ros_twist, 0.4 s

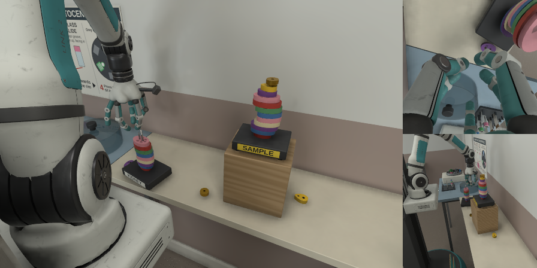R 455 238 145, 0 0 -100, -82 58 0, 68, tips 0 -16 147, 23 -8 149, 14 19 149, -51 70 148, -22 -7 149. Camera -78 -296 523, 76 40 -51, 45 -89 -3

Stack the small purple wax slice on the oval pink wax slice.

twist: {linear: {x: -0.020, y: 0.013, z: 0.010}, angular: {x: 0.00, y: 0.00, z: -0.17}}
gripper: {position: 0.066}
thumb: {thumb_x: 0.000, thumb_y: 0.000, thumb_z: 0.000}
index: {index_x: -0.005, index_y: 0.002, index_z: -0.002}
middle: {middle_x: -0.003, middle_y: -0.004, middle_z: -0.002}
ring: {ring_x: 0.000, ring_y: 0.000, ring_z: 0.000}
little: {little_x: 0.004, little_y: 0.001, little_z: -0.002}
